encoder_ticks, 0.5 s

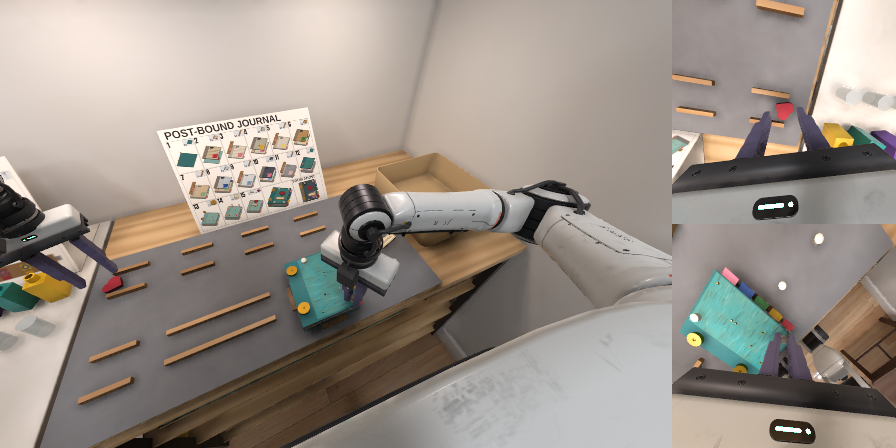R joints 63 41 -75 126 -108 99 135, 338 -141 58, 0 0 -100, -81 -58 0, 13. L joints 80 42 -80 54 -98 88 -147, 589 394 75, 0 0 -100, -36 93 0, 49. Torso joints 359. Base. Camera 145 -28 528, 64 -24 -73, -35 -94 0
2763,2518,1198,3485,814,3175,3587,13,2961,2526,1136,2662,935,3052,372,49,359,0,0,2048

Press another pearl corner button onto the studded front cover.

2773,2520,1209,3489,832,3184,3587,24,2960,2526,1136,2662,935,3052,372,49,359,0,0,2048
